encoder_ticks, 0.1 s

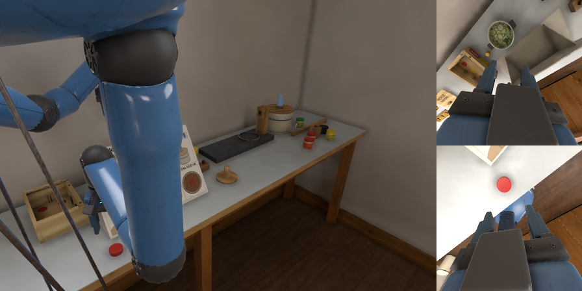R joints -39 -8 116 0 -109 29, 315 -28 913, 0 0 -100, 17 -99 0, 67. L joints -16 52 61 0 -110 4, 681 44 1104, 5 -1 -100, -20 -98 0, 50. Torso joints 770. Base. Camera -305 -324 1487, 89 -2 -45, -2 -100 1
1607,1961,3372,2049,810,2379,67,1868,2635,2746,2049,794,2096,50,770,0,0,2048

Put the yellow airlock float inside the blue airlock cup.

1606,1962,3372,2049,810,2379,67,1868,2635,2747,2049,794,2096,50,770,0,0,2048
